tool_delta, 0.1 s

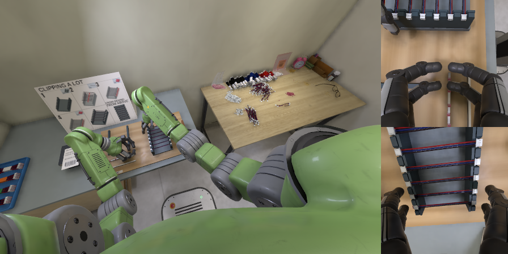R -207 656 409, 0 100 0, -97 0 -25, 126, tips 18 -78 144, 18 78 144, -18 79 144, -18 -78 144. L -321 672 267, 45 88 16, 31 1 -95, 8, tips 18 12 131, 18 -12 131, -18 -12 131, -18 12 131. Base. Camera 714, 0 85 53, 100 0 0

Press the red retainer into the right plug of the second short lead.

R500500500500500500499t500500500i500501500m500500501r500500500 L495512508499501499501t500499500i500500500m500500500r500500500 B500500500
